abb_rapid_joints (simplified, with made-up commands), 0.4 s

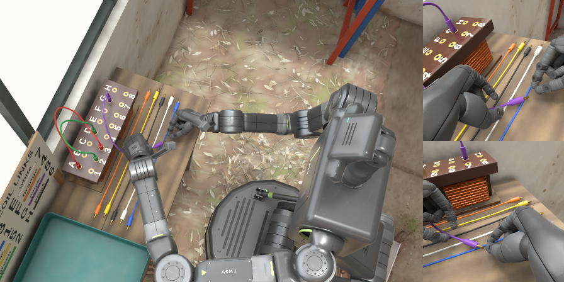R joints 10 12 -24 117 -7 -67 80, 493 -94 37, 39 54 -74, 81 -59 0, 0, tips 15 42 124, 16 54 126, 6 44 68, -10 41 61, -21 40 55. L joints 79 25 -92 79 83 -38 24, 545 -20 53, -20 -27 -94, -80 59 0, 5, tips 15 -32 124, 16 -62 126, 6 -43 74, -10 -40 66, -22 -39 59. Torso joints 256. Base. Camera 341 439 1509, 1 -35 -94, -94 -32 10
T_ROB_R: MoveAbsJ [9.6,11.8,-23.9,117.0,-6.6,-66.7,79.9], v10, fine, tool0;
T_ROB_R: g_MoveTo 0.0;
T_ROB_R: Set_thumb [14.8,42.5,124.0];
T_ROB_R: Set_index [16.4,54.0,125.7];
T_ROB_R: Set_middle [6.4,43.5,68.5];
T_ROB_R: Set_ring [-10.3,41.0,60.7];
T_ROB_R: Set_little [-21.4,40.3,55.0];
T_ROB_L: MoveAbsJ [78.9,24.6,-92.2,79.3,82.6,-38.1,23.7], v10, fine, tool0;
T_ROB_L: g_MoveTo 5.2;
T_ROB_L: Set_thumb [15.2,-32.3,123.9];
T_ROB_L: Set_index [15.7,-61.7,125.7];
T_ROB_L: Set_middle [6.5,-43.3,74.2];
T_ROB_L: Set_ring [-9.6,-40.2,66.3];
T_ROB_L: Set_little [-21.6,-39.3,59.3];
Set_torso [256.2];
Set_base [0.0,0.0,0.0];

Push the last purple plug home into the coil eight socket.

T_ROB_R: Set_thumb [15.4,46.5,122.6];
T_ROB_R: Set_index [16.9,50.4,124.6];
T_ROB_R: Set_middle [6.4,43.6,68.7];
T_ROB_R: Set_ring [-10.0,40.8,60.7];
T_ROB_R: Set_little [-21.0,40.2,55.1];
T_ROB_L: MoveAbsJ [73.5,24.4,-83.6,79.3,77.5,-43.4,22.4], v100, fine, tool0;
T_ROB_L: g_MoveTo 5.3;
T_ROB_L: Set_thumb [15.3,-32.2,123.9];
T_ROB_L: Set_index [15.6,-61.2,124.9];
T_ROB_L: Set_middle [5.6,-43.3,73.8];
T_ROB_L: Set_ring [-9.6,-40.2,66.4];
T_ROB_L: Set_little [-21.5,-39.4,59.2];
Set_base [0.1,0.0,0.0];
